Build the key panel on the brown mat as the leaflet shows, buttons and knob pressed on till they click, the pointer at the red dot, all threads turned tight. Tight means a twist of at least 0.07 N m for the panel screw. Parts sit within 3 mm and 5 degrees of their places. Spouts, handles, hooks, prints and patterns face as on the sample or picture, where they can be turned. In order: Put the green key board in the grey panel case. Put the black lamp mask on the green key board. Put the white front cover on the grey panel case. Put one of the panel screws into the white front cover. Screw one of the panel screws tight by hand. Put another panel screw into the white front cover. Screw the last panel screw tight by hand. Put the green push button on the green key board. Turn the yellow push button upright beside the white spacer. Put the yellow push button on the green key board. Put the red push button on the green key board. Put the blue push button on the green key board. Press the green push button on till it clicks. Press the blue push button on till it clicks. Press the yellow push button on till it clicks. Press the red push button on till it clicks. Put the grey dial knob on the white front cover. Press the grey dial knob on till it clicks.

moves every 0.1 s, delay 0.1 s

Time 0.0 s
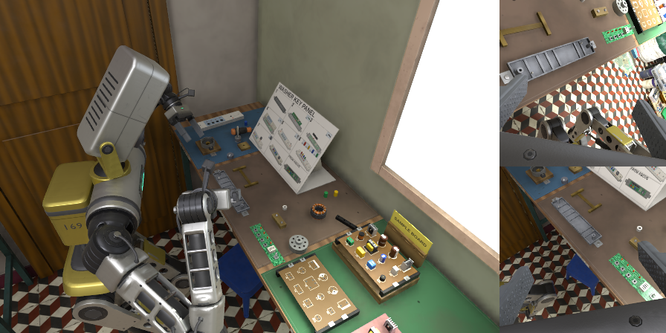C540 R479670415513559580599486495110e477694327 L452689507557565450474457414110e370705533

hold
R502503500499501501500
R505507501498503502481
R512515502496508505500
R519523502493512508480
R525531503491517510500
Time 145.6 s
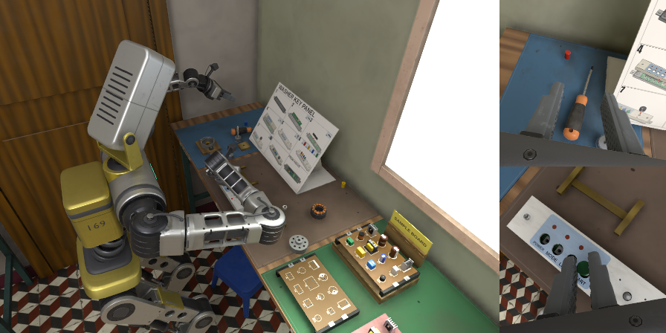C540 R482724489513582556597500477014e513681397 L482691589572559537545501411040e374669551

R499503500
hold
hold
R500502499
R500504499
R499505499
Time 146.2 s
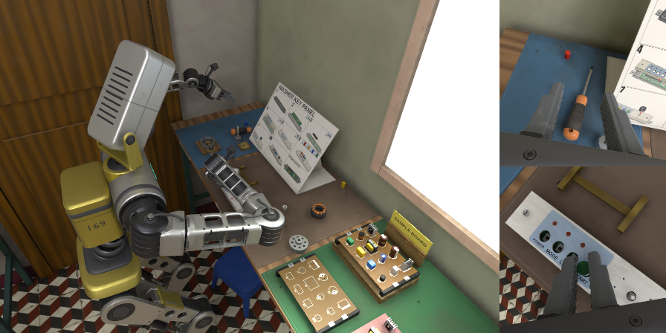C540 R481725489513582556597500477014e513682397 L482691589572559537545501411040e374669551

R500505500
hold
hold
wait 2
R500501500
R500502500499500501500
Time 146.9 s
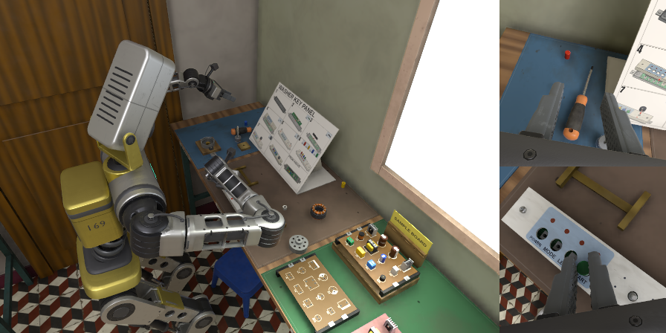C540 R481727489513582556597501477014e512683397 L482691589572559537545501411040e374669551

R500504500
R500503500
R500503500
hold
hold
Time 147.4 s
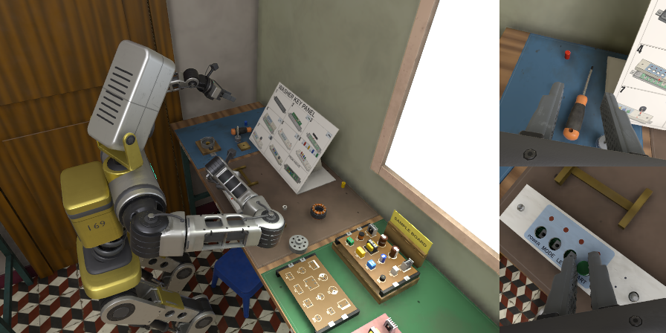C540 R481729489512583555597501477014e512684397 L482691589572559537545501411040e374669551

hold
R500501500500500501500
hold
R500503500
R500504500
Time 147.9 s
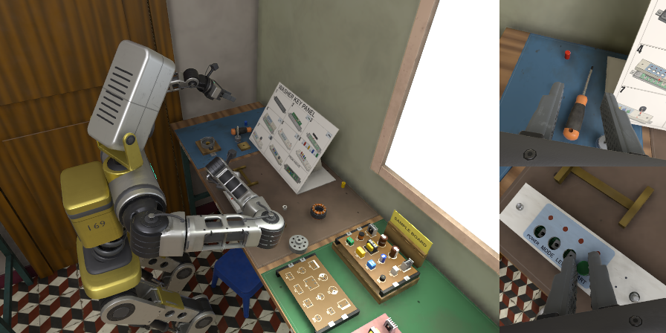C540 R481729489511583555597502477014e512684397 L482691589572559537545501411040e374669551

R500504500
R500503500
R500503500
hold
hold
R500502500
R500501500
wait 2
R500502500500500499500
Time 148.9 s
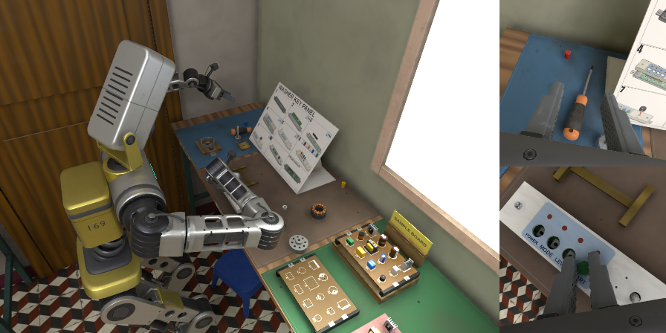C540 R481730489511583555597502477014e512685396 L482691589572559537545501411040e374669551

R500503500
hold
hold
R500502500499500501500
R500501500
R500501500500500501500
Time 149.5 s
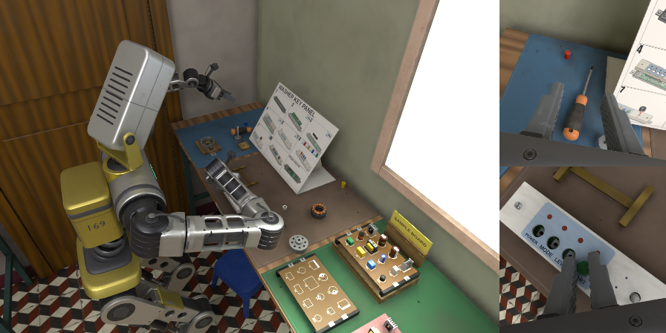C540 R481730489512582555597501477014e512685396 L482691589572559537545501411040e374669551

R500501500500500501500
R499502500
R499503500e500497501
hold
hold
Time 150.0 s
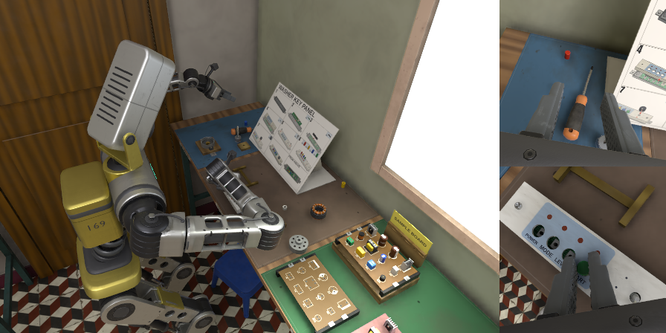C540 R481730489511582556597502477014e512685396 L482691589572559537545501411040e374669551

hold
hold
R500502500
R500501500498500500500
hold
hold
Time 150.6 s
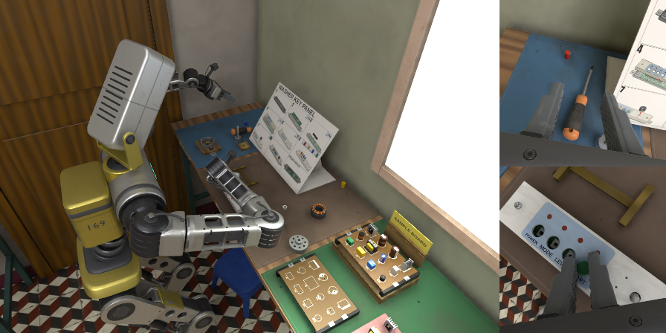C540 R481730489512583554597502477014e512684397 L482691589572559537545501411040e374669551

R500502500
R500503500
hold
hold
R500502499
R500501500500500500500
hold
hold
R500502500
R500503500
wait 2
R500502500500500499500
R499500499
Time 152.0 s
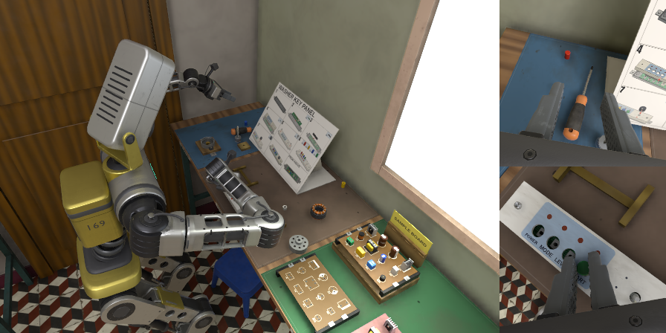C540 R481730489512583555597502477014e512684397 L482691589572559537545501411040e374669551

R499501499501500499500
R499501500501500499500
R500502500
R500503500
hold
hold
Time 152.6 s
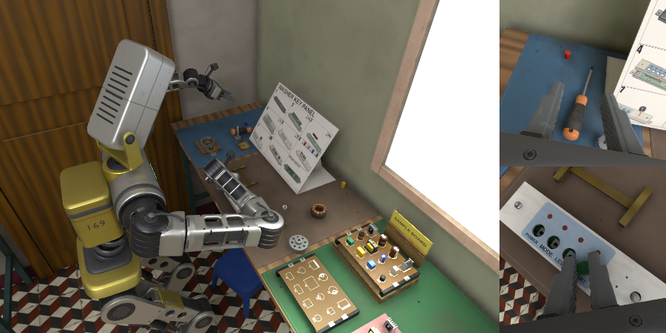C540 R481730489513582556597500477014e512684397 L482691589572559537545501411040e374669551

R500502500499500499500
R500500500
R500501500499500499500
hold
R500502500500500499500
hold
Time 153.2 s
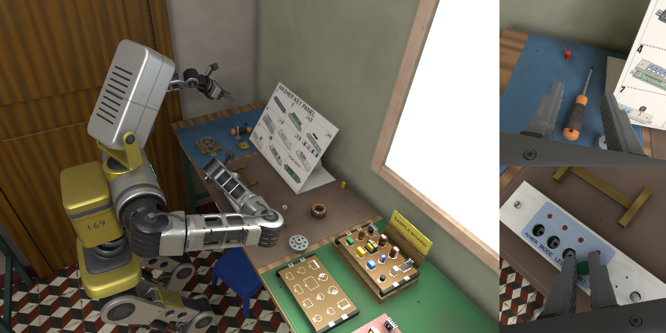C540 R481730489515582555597498477014e512684397 L482691589572559537545501411040e374669551

R500503499
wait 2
R500501500
R500500500500500501500
R500500500501500501500
R500501500
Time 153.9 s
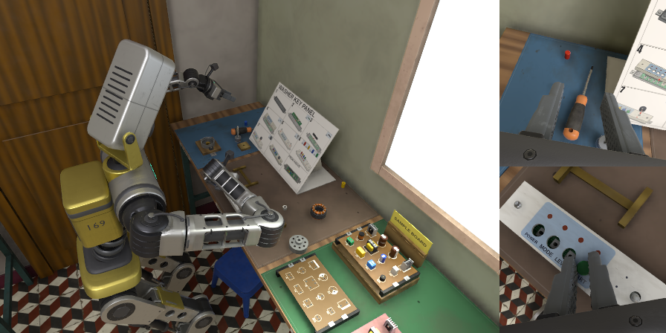C540 R481730489515582556597498477014e512684397 L482691589572559537545501411040e374669551

R500502500
hold
R500503500
hold
R500503500500500500500
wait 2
R500501500499500500500
R500500500498500500500
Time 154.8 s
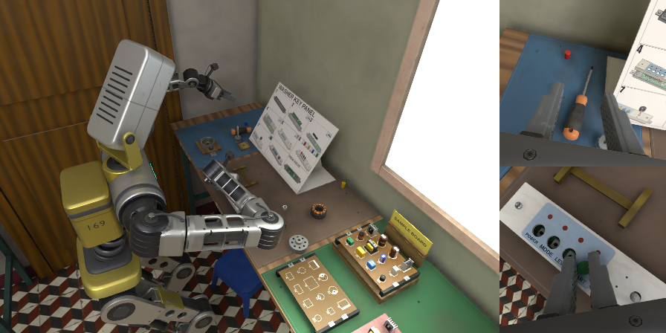C540 R481730489515581557597499477014e512685396 L482691589572559537545501411040e374669551

hold
R500501500
R500502500
R500503500
hold
R500503500499500501500
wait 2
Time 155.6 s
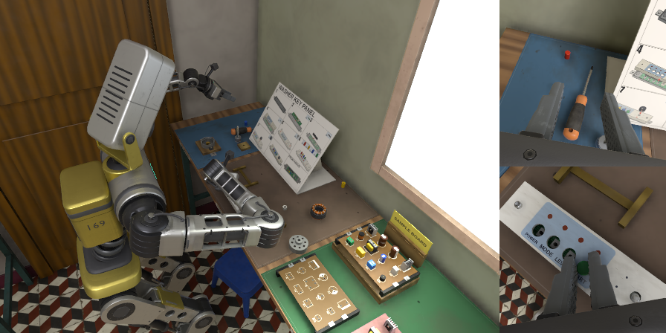C540 R481730489515582556597498477014e512685397 L482691589572559537545501411040e374669551

R500503499500500500506
hold
hold
hold
R500497501
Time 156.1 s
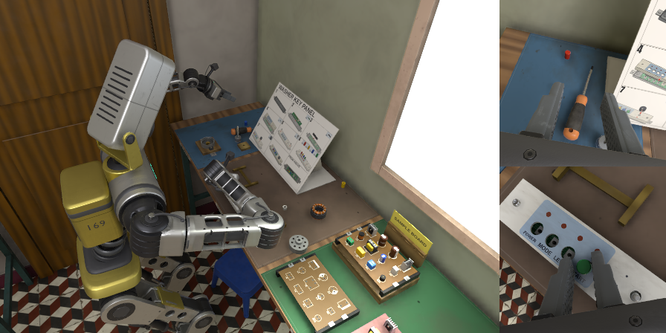C540 R481731488514582556597499477020e512685397 L482691589572559537545501411040e374669551

R500492501
R500484500
R500477500
R500471500
R500467500
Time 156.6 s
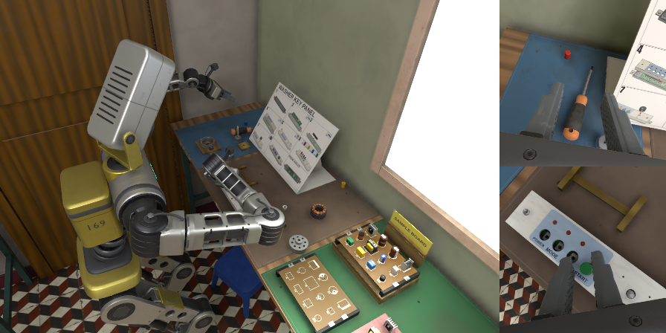C540 R481723488514582556597499477020e513682397 L482691589572559537545501411040e374669551

R500472500
R500481500
R500491500
hold
hold
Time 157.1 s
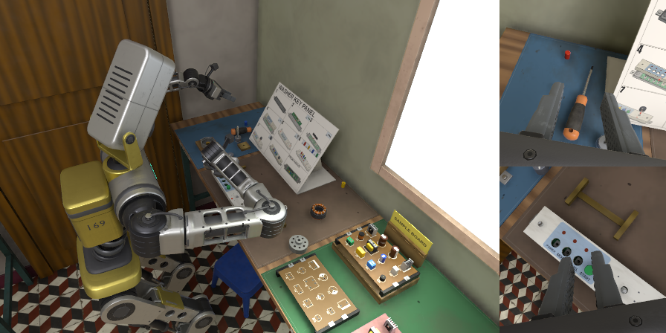C540 R481713488514582556597499477020e513675398 L482691589572559537545501411040e374669551

B500500501
B500500510
B500500527
R499500501 L498500501 B500500545
B500500557
R499500501 B500500562
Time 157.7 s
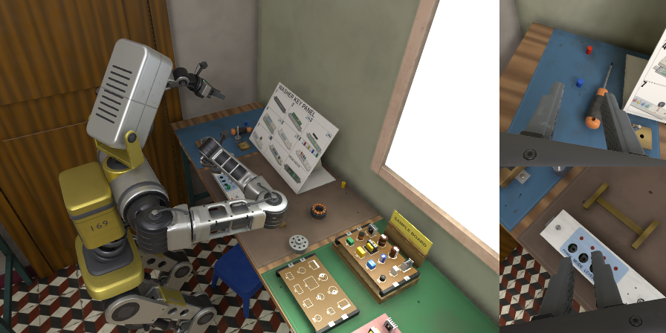C540 R474713495509582557599499486020e515675406 L466691596568559543553501415040e364669549

Re500495501 L500500500 B500500559
B500500550
B500500535
B500500516
R501500499 L503500499
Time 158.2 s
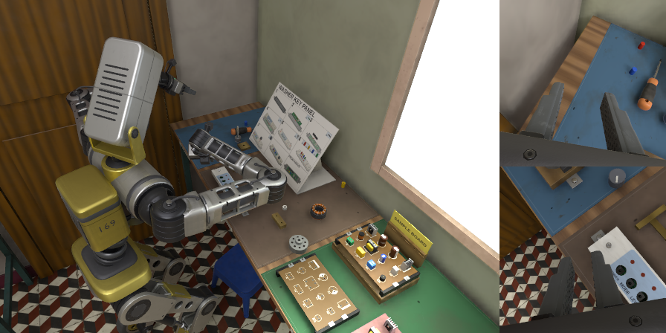C540 R460713506499582557600499504020e516674428 L434691604560559555567501426040e341669538

hold
hold
hold
R505499499500501500500
R513497497501502500503
R525495494502504499500
